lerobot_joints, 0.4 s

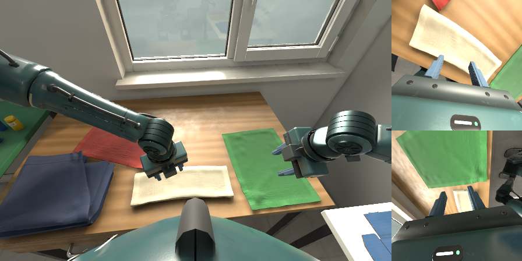R joints 56 72 -67 135 63 -74 -34, 381 -241 938, 33 13 -94, -94 -7 -34, 50. L joints 104 23 -125 119 74 -59 -55, 384 81 885, 19 0 -98, 42 -90 8, 60. Torso joints 418. Base. Head 0 46. Camera 110 0 1348, 70 0 -72, 0 -100 0
{"right_j1.pos": 55.7, "right_j2.pos": 72.4, "right_j3.pos": -66.6, "right_j4.pos": 134.5, "right_j5.pos": 63.3, "right_j6.pos": -73.9, "right_j7.pos": -33.6, "right_grip.pos": 45, "left_j1.pos": 103.5, "left_j2.pos": 22.6, "left_j3.pos": -125.5, "left_j4.pos": 118.7, "left_j5.pos": 73.9, "left_j6.pos": -59.2, "left_j7.pos": -54.9, "left_grip.pos": 54, "t1.pos": 418.3, "forward.pos": 0.0, "left.pos": 0.0, "turn_left.pos": 0.0, "pan.pos": -0.1, "tilt.pos": 45.8}

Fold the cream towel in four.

{"right_j1.pos": 55.7, "right_j2.pos": 72.4, "right_j3.pos": -66.6, "right_j4.pos": 134.6, "right_j5.pos": 63.3, "right_j6.pos": -73.9, "right_j7.pos": -33.6, "right_grip.pos": 45, "left_j1.pos": 97.2, "left_j2.pos": 18.1, "left_j3.pos": -125.0, "left_j4.pos": 105.3, "left_j5.pos": 83.9, "left_j6.pos": -55.4, "left_j7.pos": -80.5, "left_grip.pos": 54, "t1.pos": 418.3, "forward.pos": 0.1, "left.pos": 0.0, "turn_left.pos": 0.0, "pan.pos": -0.1, "tilt.pos": 45.7}
